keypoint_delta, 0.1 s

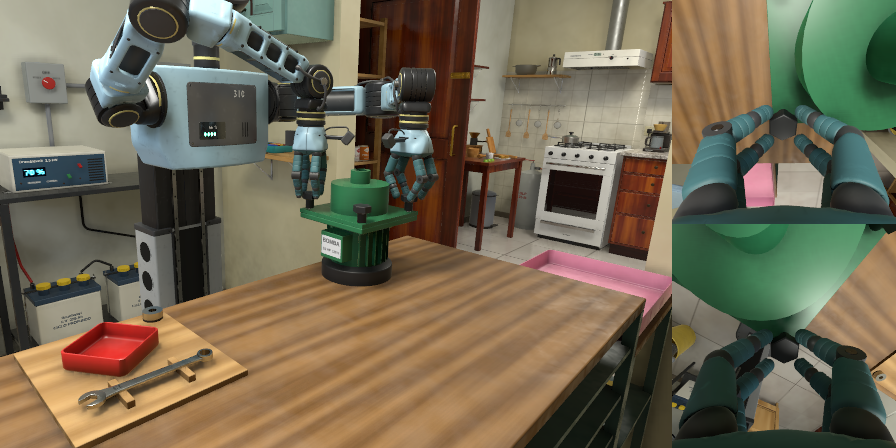R -51 189 994, 0 100 0, -16 0 -99, 22, tips 19 -19 131, 19 19 131, -19 20 131, -19 -19 131. L 161 189 994, 0 100 0, -69 0 72, 22, tips 19 19 131, 19 -19 131, -19 -19 131, -19 20 131. Base. Camera 1253, 1 25 97, 100 -3 0

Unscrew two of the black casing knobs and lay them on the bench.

R500500500499500496501500505t500503500i500498500m500497500r500502500 L500500500503499497497499504t500498500i500502500m500502500r500497500 B500500500
